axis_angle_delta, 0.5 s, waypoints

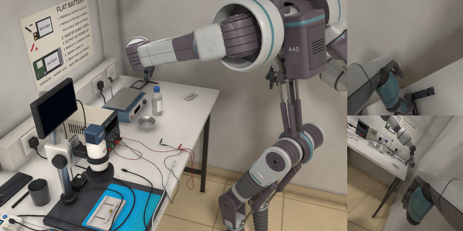R 255 -387 76, 23 13 -97, 84 47 26, 0, tips 29 54 100, 26 60 154, 8 54 93. L 885 -30 3, 4 15 -99, -61 79 9, 34, tips 24 -20 139, 23 -96 140, 9 -54 93. Base. Camera -591 1029 872, 64 -55 -53, -65 -76 0

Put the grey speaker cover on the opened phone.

right position: 0.0 0.0 0.0; thumb: 0.0 0.1 -0.1; index: -0.1 0.0 0.0; middle: 0.0 0.0 0.0
left position: -1.1 -0.2 1.0; rotation: -0.61 0.28 -0.74 2.1; gripper: 2.5; thumb: 0.0 -0.7 -0.1; index: 0.1 0.7 -0.1; middle: 0.0 0.0 -0.3
base: 0.0 0.0 0.0
